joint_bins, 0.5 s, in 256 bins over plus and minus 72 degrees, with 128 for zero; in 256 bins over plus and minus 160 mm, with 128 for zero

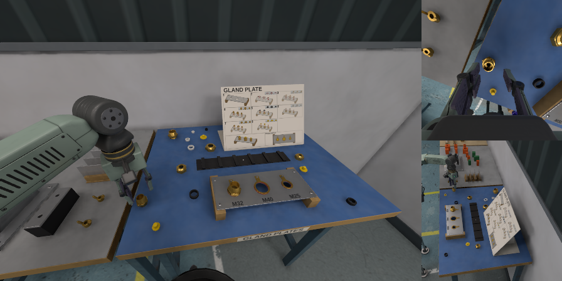R joints -96 107 63 124 61 101 118, 526 168 957, 0 0 -100, 47 -88 1, 47. Torso joints 578. Base. Camera 243 -11 1324, 81 -11 -58, -13 -99 0

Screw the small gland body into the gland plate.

127 127 129 128 129 127 130 99 128 128 128 128
